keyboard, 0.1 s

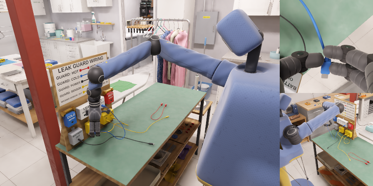R -270 668 940, -7 100 -6, 15 -5 -99, 3, tips 0 -15 158, 15 4 159, -15 15 160. Base. Camera 843, -1 40 91, 100 2 0

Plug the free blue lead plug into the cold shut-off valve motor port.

> a11 r10 k1 e8 x3
